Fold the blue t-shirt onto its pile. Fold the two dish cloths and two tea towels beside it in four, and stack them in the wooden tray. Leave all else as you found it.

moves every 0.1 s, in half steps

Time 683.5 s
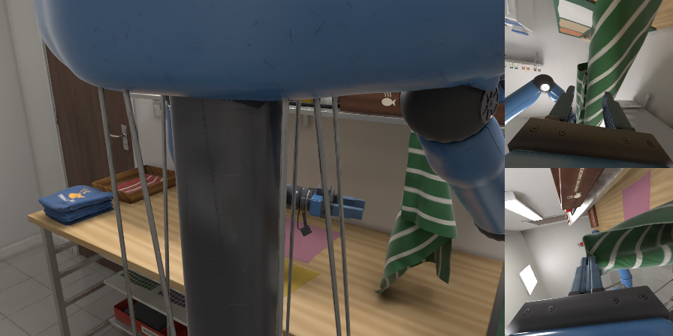C517 R610531494429531563523595479002e617579429 L572606499594507467533500594052e476608449

L507498492502498499497
L511498486
L514498484499496498500
L520496481498496496500
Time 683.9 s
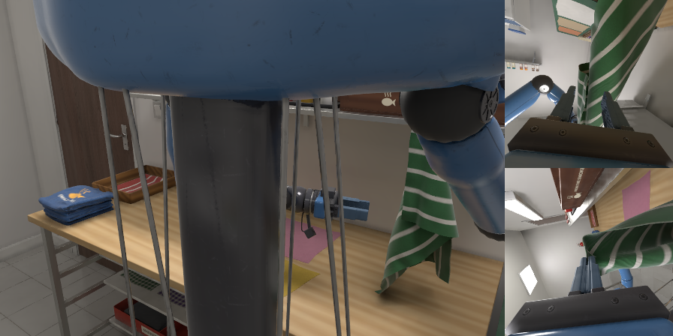C517 R610531494429531563523595479002e617579429 L575605496595506469531500595049e476608447

L523496479498494496497
L526498480498494496500
L526498480498494496500
L527498482
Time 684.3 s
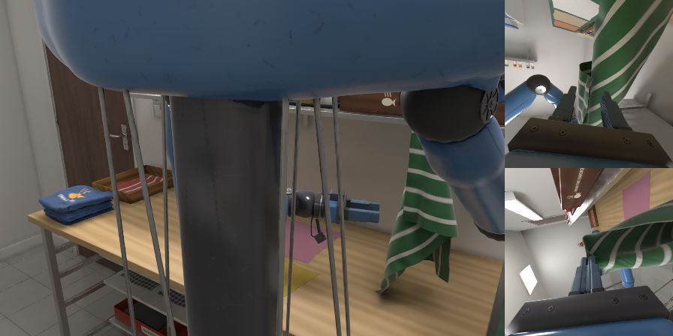C517 R610531494429531563523595479002e617579429 L581605491596503473527500596046e474608445

L528498484501496497500
L529498487
L530500489500500500497
L528500493500500500497
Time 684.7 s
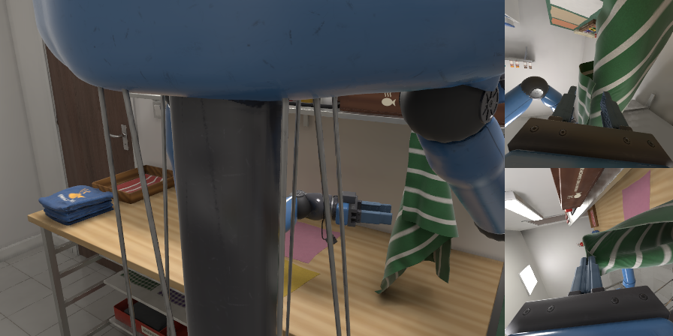C517 R610531494429531563523595479002e617579429 L587605489597502474526500597046e475608446

L522500495
L517500498
L511500499
L506498499
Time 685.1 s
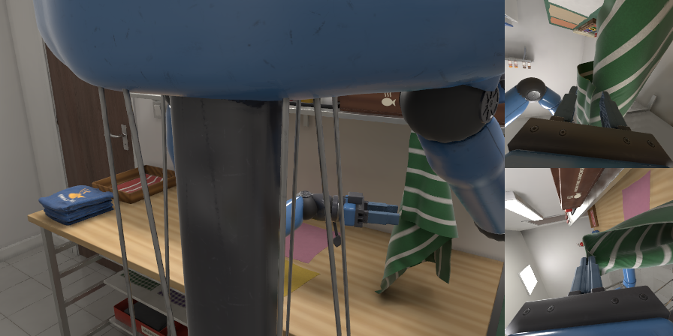C517 R610531494429531563523595479002e617579429 L591605488597502475525500597043e477608447

L502498499
hold
hold
L504500498500502500500
L507500496500504500500
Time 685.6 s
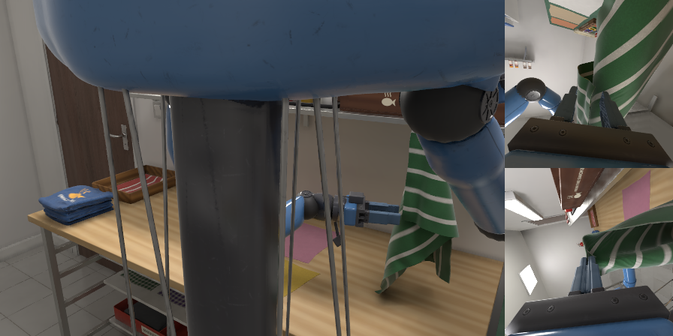C517 R610531494429531563523595479002e617579429 L592605488596502474526500596043e477608448

L512500492500506500500
L513500491500508500497
L516498492500508500500
L516498492500508500500
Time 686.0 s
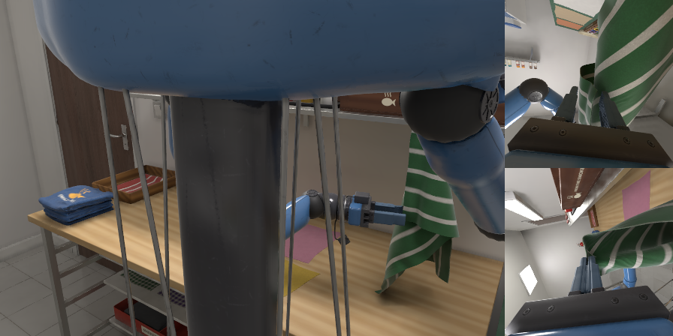C517 R610531494429531563523595479002e617579429 L595605486595502468532500595040e480608450

L516500492500508500500
L516500492500508500500
L512498494500506500500
L509500495500504500500
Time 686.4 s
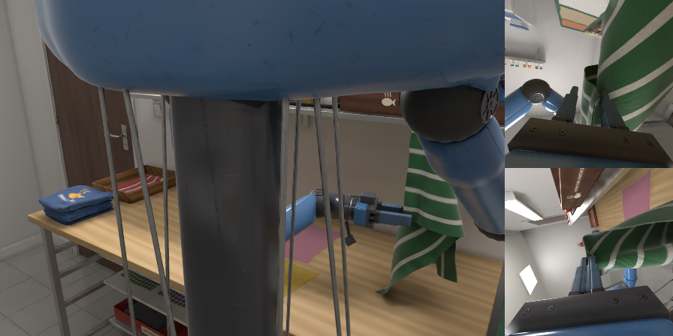C517 R610531494429531563523595479002e617579429 L598605485593502463537500593040e484607453

L503500496500504500497
hold
hold
hold
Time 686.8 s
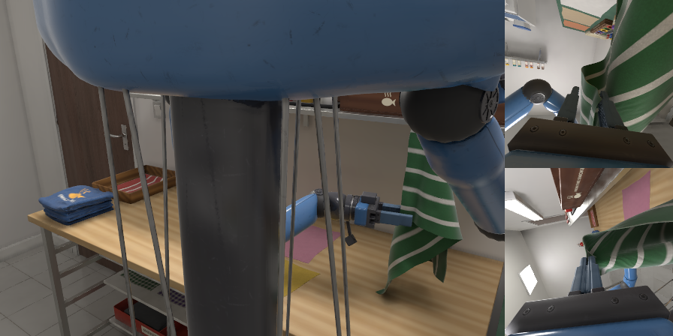C517 R610531494429531563523595479002e617579429 L598605484592502462538500592037e484607454

hold
hold
hold
hold
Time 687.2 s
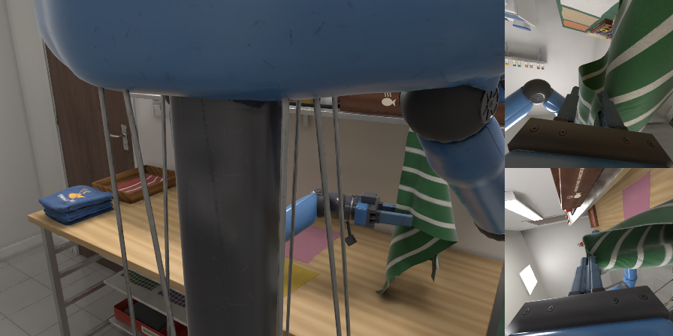C517 R610531494429531563523595479002e617579429 L598605485592502462538500592037e484607453

hold
hold
hold
L496498502
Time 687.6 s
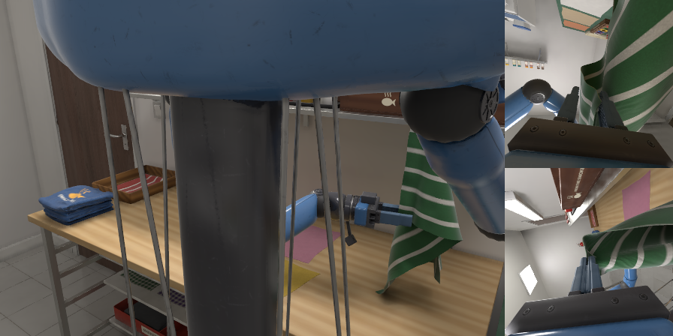C517 R610531494429531563523595479002e617579429 L598605485592502462538500592037e484607453

L491498505500500500493
L488500506
L486500507500500500481
L489498505
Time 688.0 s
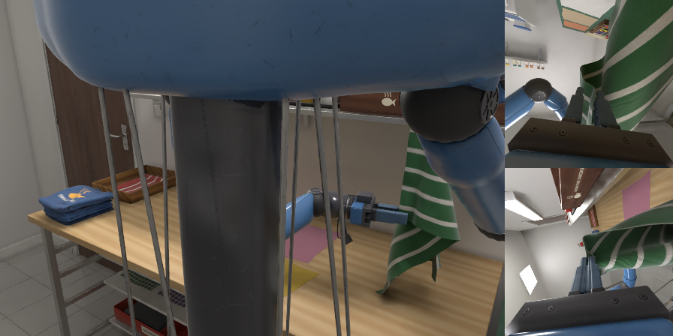C517 R610531494429531563523595479002e617579429 L596605486593502462538500593023e483607453

hold
hold
L500500500500500500490
hold
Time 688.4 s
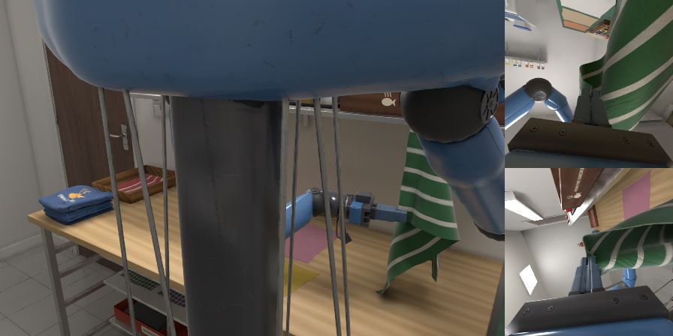C517 R610531494429531563523595479002e617579429 L595605486592502462538500593006e483607453

L500498500500500500494
hold
hold
hold
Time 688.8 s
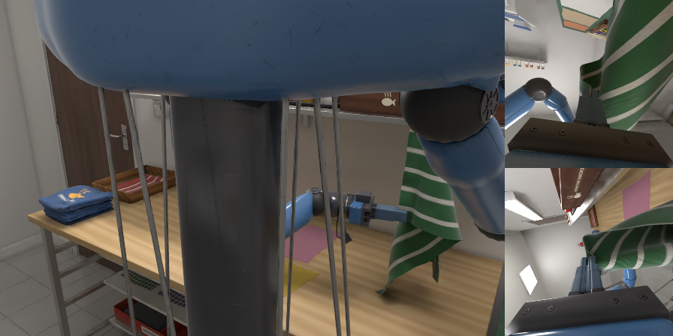C517 R610531494429531563523595479002e617579429 L595605486592502462538500593002e483607453

hold
hold
hold
hold
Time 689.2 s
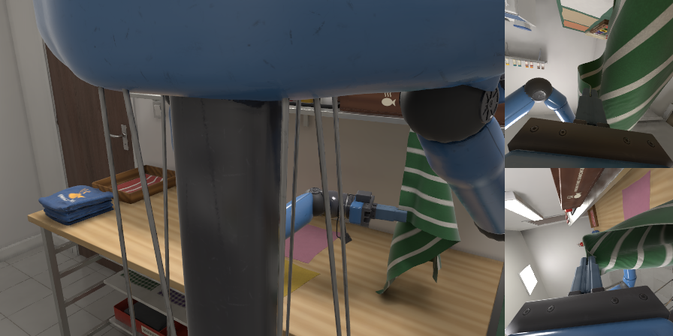C517 R610531494429531563523595479002e617579429 L595605486592502462538500593002e483607453

hold
hold
hold
hold
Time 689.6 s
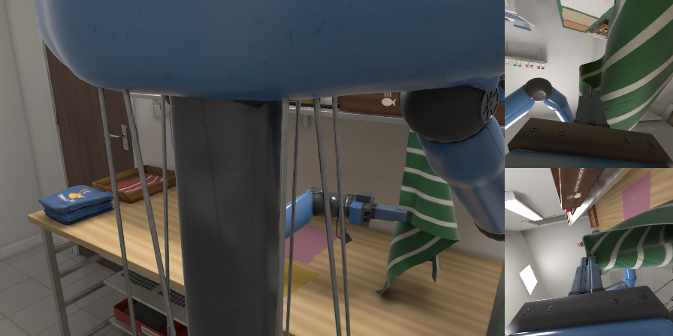C517 R610531494429531563523595479002e617579429 L595605486592502462538500593002e483607453

hold
hold
R500498500501502497500 L495496503504498500500
R500498500500506496500 L489492505512498501500
R502498499498512496500 L482488509516496501500
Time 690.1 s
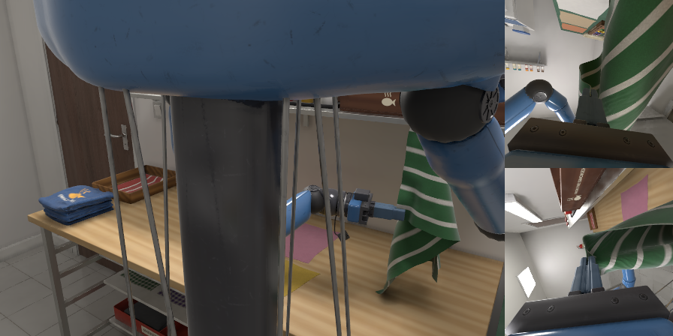C517 R610531494432533566524594478002e617579429 L594604487593504463537495593002e483607453

R504498500497516495500 L478484514521496501500
R505500502497520495500 L472478516526494503500
R505500502497522495500 L472474519530494505500
R507498501497524495500 L471474522531492504500
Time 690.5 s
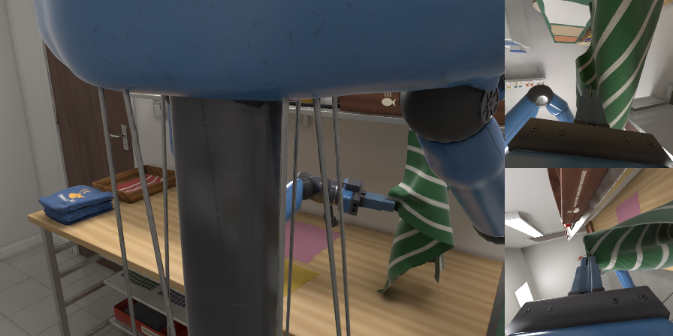C517 R612531494445537575524593472002e616580428 L588599491594514470533477592002e480608451

R507498501497524495500 L471472522531492504500
R507500501498524496500 L472472519532492506500
R507500501499524498500 L472472519532492506500
R507498501499524498500 L472470521530492507500
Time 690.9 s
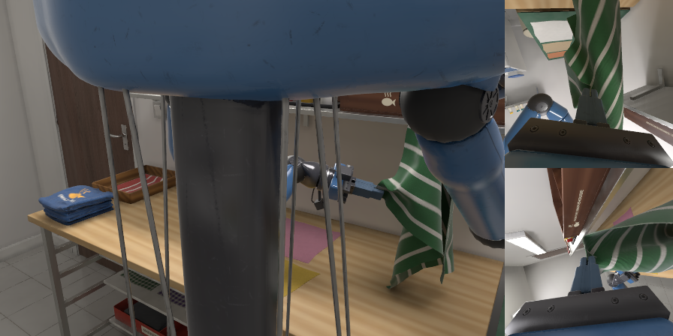C517 R614531495461539583520592466002e615582427 L581593496595524480529456585002e479608450

R507498501500522500500 L474470520529492508500
R507500501501522502500 L477470521530490505500
R507500501501522502500 L477470521530490505500
R505498502499522503500 L479468520528490506500
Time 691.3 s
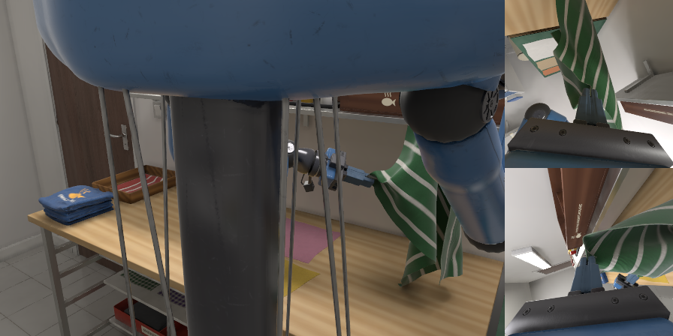C517 R615531495475539589513592463002e612584427 L576586501595532494525440575002e478608450

R505498502500522504500 L480468522527490509500
R507498501500522504500 L480468523527490509500
R507498501503522505500 L480466523526488507500
R508500503503520505500 L481466525523488506500
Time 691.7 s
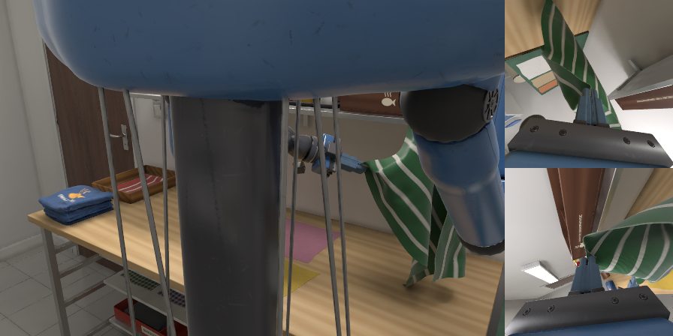C517 R617530495489537592503593463002e609585428 L572579506592537509524427564002e480608452

R507500501501520506500 L483466524523488506500
R507498501502520508500 L483466524524488508500
R507500501502520508500 L484466526522488507500
R507500501502520508500 L487464527522488507500
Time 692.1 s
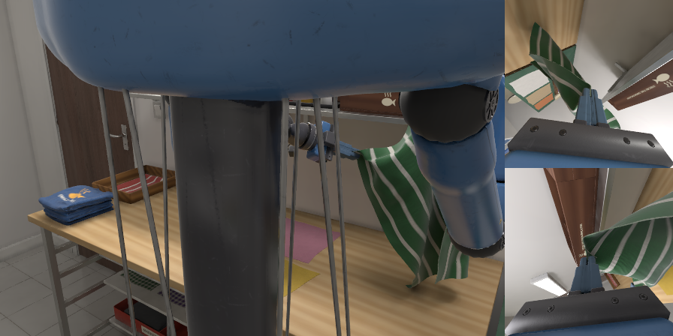C517 R619530496501536593492593464002e606587428 L568571512589540524522418553002e482607455

R507498501504520507500 L487464527522486507500
R507498501504518507500 L488464524519486506500
R507498501502518508500 L488464524519486506500
R506500504503518510500 L489462526518486504500
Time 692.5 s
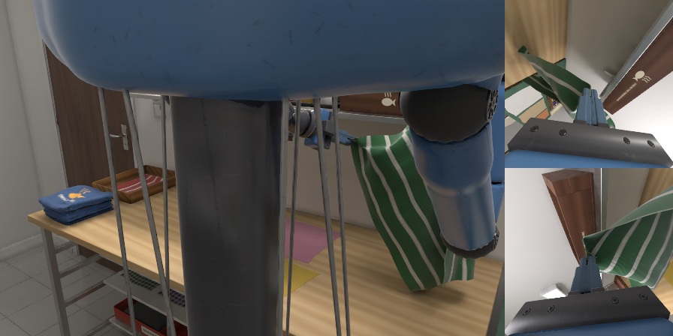C517 R620530496512535593482593468002e603588429 L565563518583539539522412542002e486606459

R507500501505518509500 L489464526516486505500
R507498501505518509500 L490464525514486506500
R507498501505518509500 L492464524513486504500
R507500501503518510500 L493464526513486504500
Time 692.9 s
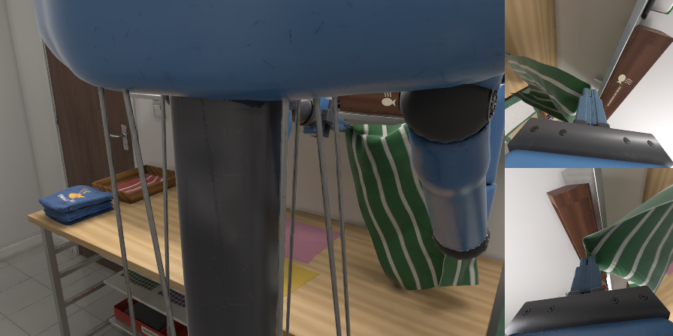C517 R622530496523533592471592474002e600589430 L563555523577537552521409535002e492604464

R507500501503518510500 L495464525513486504500
R507498501505518509500 L494464523511484504500
R507498501505518509500 L491462522511484504500
R507498501505518509500 L491462522511484504500
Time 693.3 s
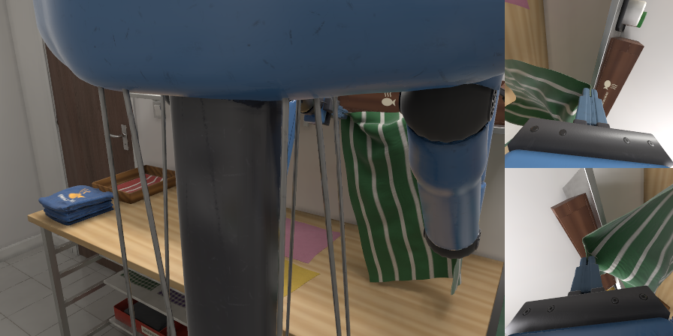C517 R623530497531532589462590480002e597590432 L562548528570535562520407530002e499601469

R507498501505518511500 L491462522510484502500
R507500501505516511500 L493460522507484501500
R505500502506516508500 L496460522505484502500
R507498501506518508500 L496462522506484504500
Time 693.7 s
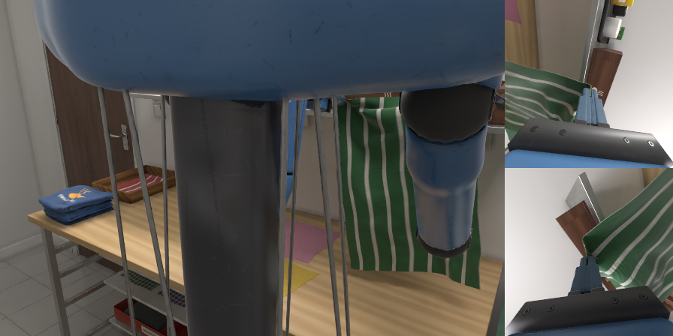C517 R625530497542531585453588491002e593590433 L560538534560532573518405527002e506596474

R507498501505518509500 L497462521505484502500
R505500502504514507500 L498466519503486501500
R504500500503512505500 L497472517503488501500
R504498500503508505500 L499478512503492501500
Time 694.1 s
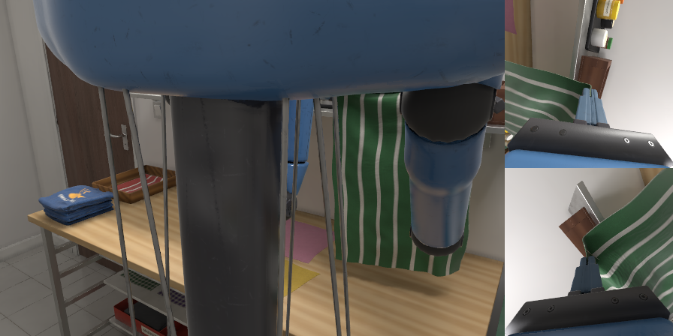C517 R627530497549532581448585498002e591590435 L560532538552531580516405526002e514591478

R503498501502506504500 L499484507501494502500
L499492503
hold
hold
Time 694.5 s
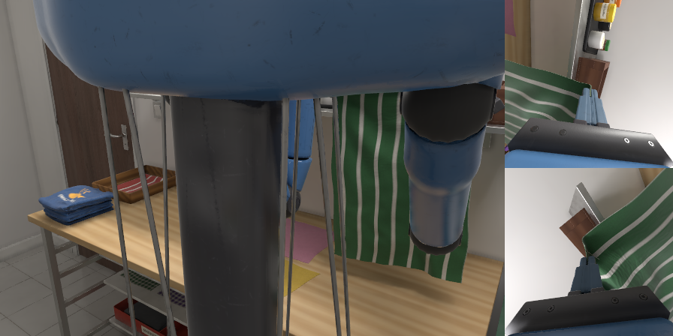C517 R627530498550532581447585500002e590590436 L560530539550532580517405527002e516589479

hold
hold
hold
hold
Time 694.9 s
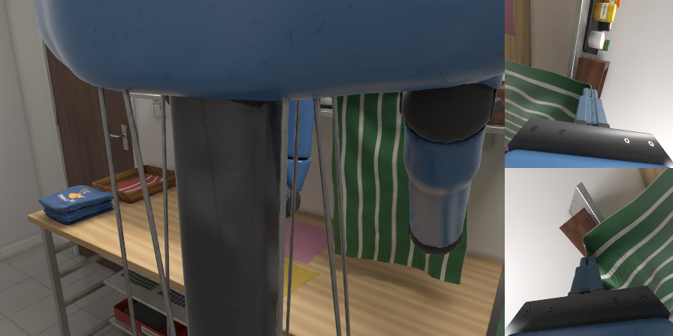C517 R627530498550532581447585500002e590590436 L560530539550532580517405527002e516589479

hold
hold
hold
hold
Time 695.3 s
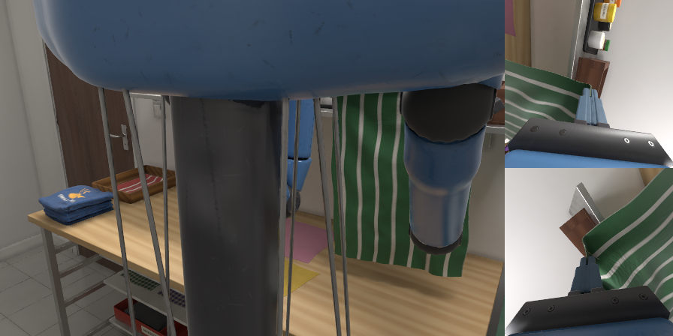C517 R627530498550532581447585500002e590590436 L560530539550532580517405527002e516589479

hold
hold
hold
hold
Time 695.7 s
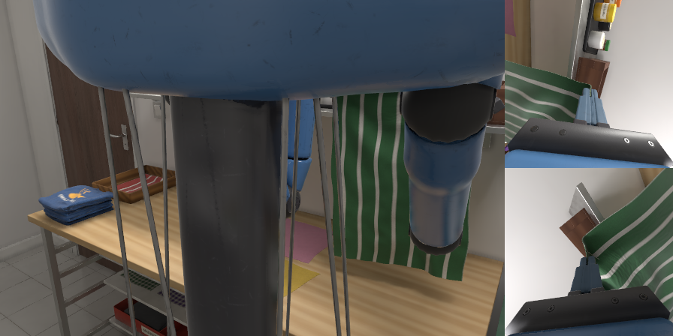C517 R627530498550532581447585500002e590590436 L560530539550532580517405527002e516589479

hold
B499503500
B498506500
B496509500
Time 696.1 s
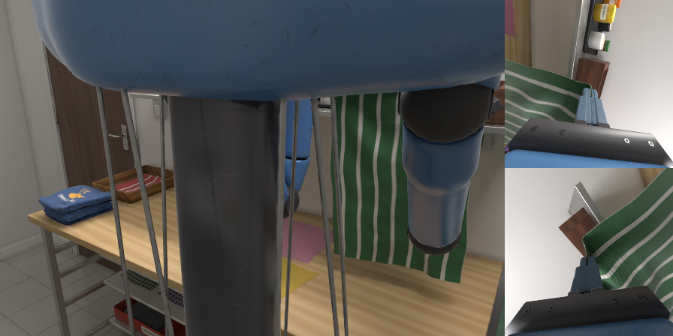C517 R626530498550532581446584500002e589590436 L559530539550532580517405527002e515589480

B495512500
B494516500
B493518500
B491521500
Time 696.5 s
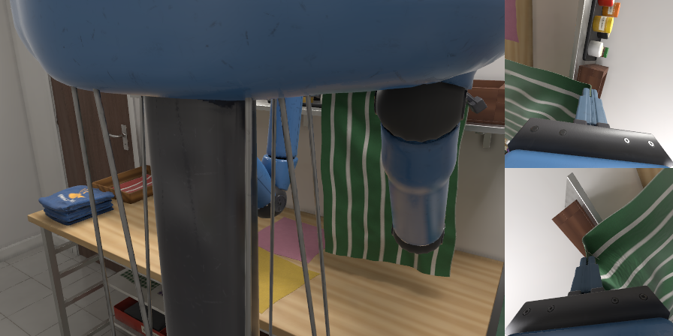C517 R619530499550532581447585500002e582590437 L552530540550532580517405527002e508589481

B490524500
B490526500
B489528500
B487531500
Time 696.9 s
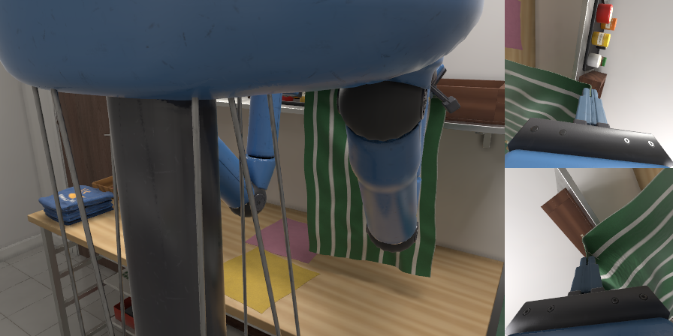C517 R605530501550532581447585500002e570590439 L538530543550532580517405527002e495589483

B486534500
B486536500
B485539500
B483541500
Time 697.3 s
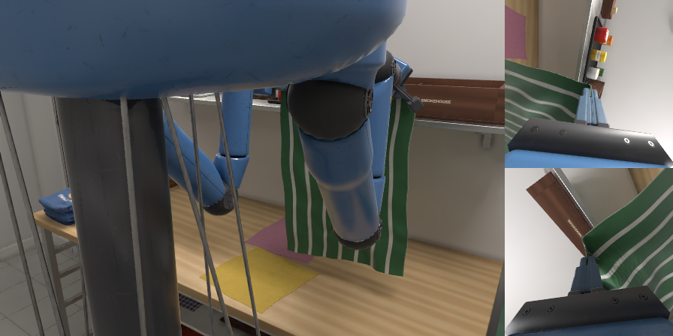C517 R587530505550532581447585500002e553590442 L520530546550532580517405527002e478589486

B483543500
B482544500
B482545500
B481547500
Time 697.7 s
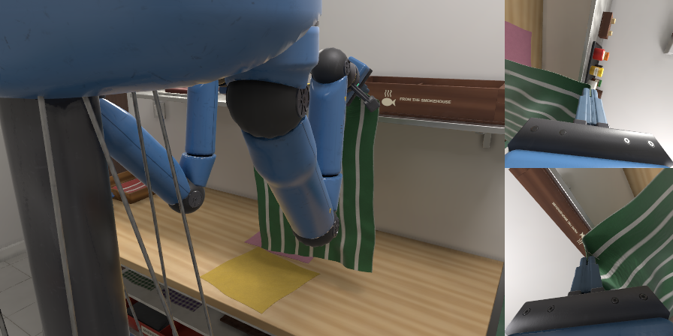C517 R566530508550532581447585500002e532590446 L499530550550532580517405527002e457589490

B481549500
B480550500
B479550500
B479551500
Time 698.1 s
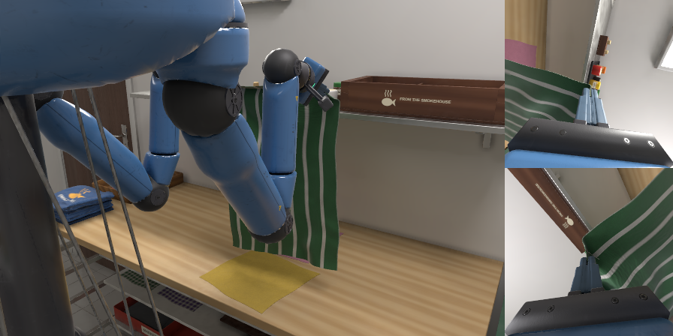C517 R542530513550532581447585500002e508590450 L475530554550532580517405527002e434589494

B479552500
B479553499
B479553499
B479553500
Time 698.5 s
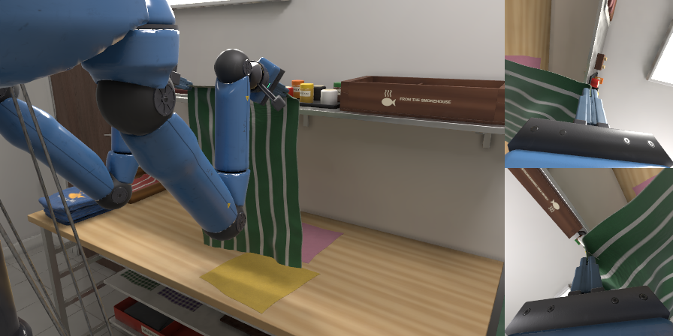C517 R520530516550532581447585500002e483590454 L453530557550532580517405527002e409589498

B479553501
B479553500
B479552500
B479552500
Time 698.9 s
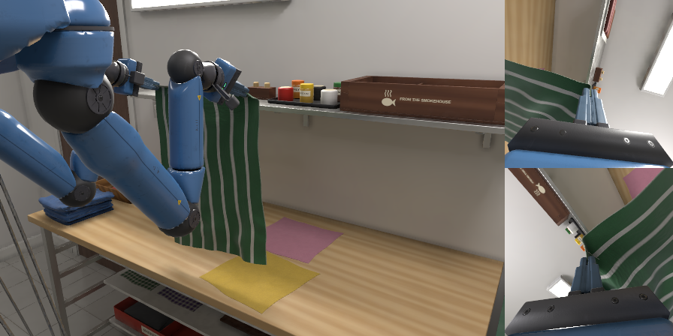C517 R491530521550532581447585500002e458590459 L424530563550532580517405527002e384589503

B479551500
B480550500
B480549500
B481548500
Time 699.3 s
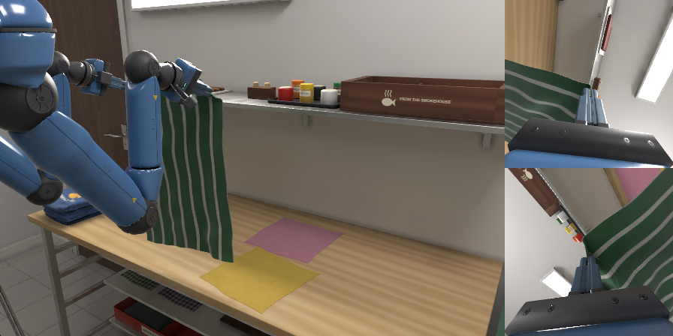C517 R468530525550532581447585500002e434590463 L401530567550532580517405527002e360589507

B481546500
B482545500
B483543500
B484541500
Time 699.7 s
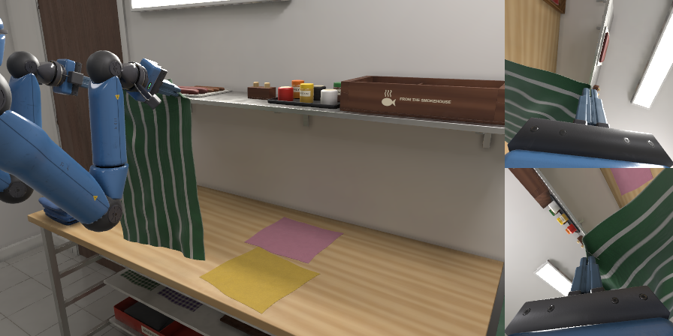C517 R447530529550532581447585500002e412590467 L380530570550532580517405527002e338589510

B484539500
B485537500
B486534500
B487532500
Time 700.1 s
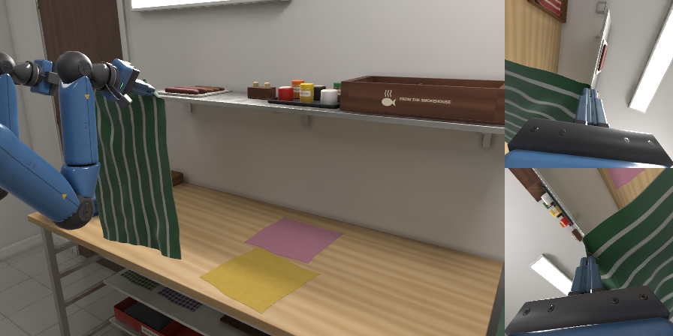C517 R431530532550532581447585500002e395590470 L364530573550532580517405527002e320589514

B488530500
B489527500
B490524500
B492522500
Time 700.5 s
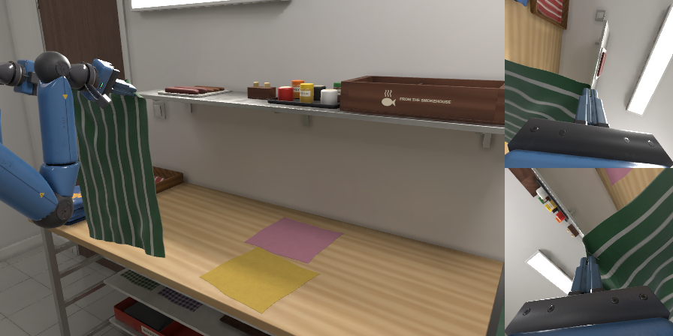C517 R417530534550532581447585500002e382590472 L350530576550532580517405527002e307589516

B493519499
B494516499
B494513500
B496510501
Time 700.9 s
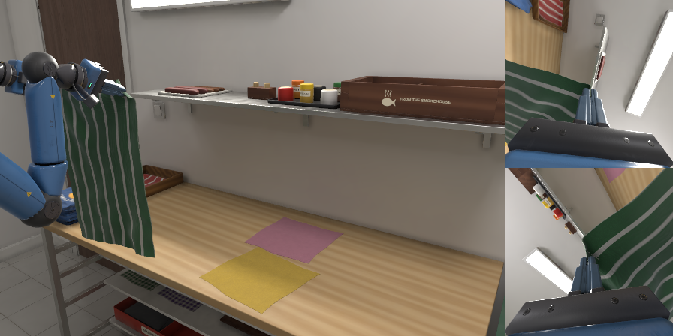C517 R410530535550532580447585500002e374590473 L343530577550532580517405527002e300589517

B497507500
hold
hold
hold
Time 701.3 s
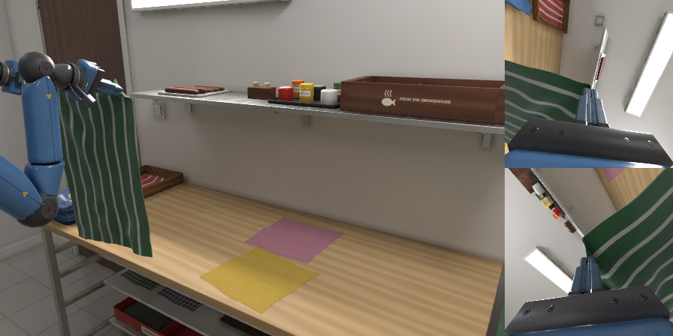C517 R408530535550532580447585500002e372590474 L342530577551532580517405527002e298589518

hold
hold
hold
hold
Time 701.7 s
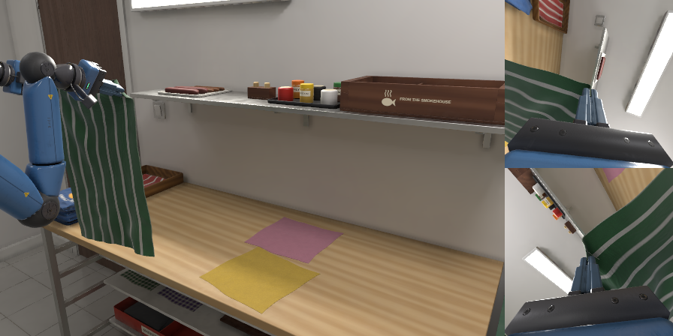C517 R409530535550532580447585500002e372590474 L342530577550532580517405527002e298589518

hold
hold
hold
hold
